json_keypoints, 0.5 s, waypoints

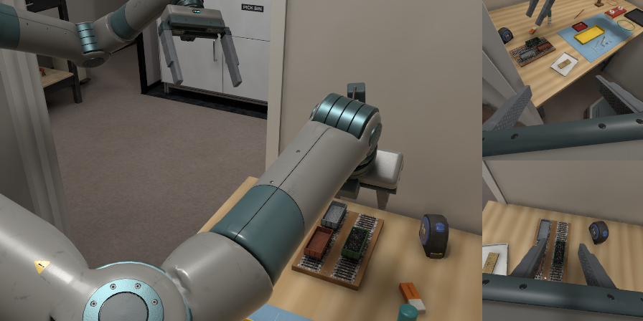R 770 -204 148, 44 49 -76, 75 -66 1, 64. L 593 154 240, 6 -75 -66, -95 -25 20, 128. Camera 395 -800 595, 24 84 -49, 96 -27 1
{"right": {"points": [717.2, -262.0, 238.7, 738.4, -176.1, 147.5, 801.5, -231.5, 148.6]}, "left": {"points": [586.1, 243.5, 319.8, 522.9, 135.4, 255.0, 663.2, 172.2, 225.8]}}

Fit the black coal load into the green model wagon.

{"done": true}
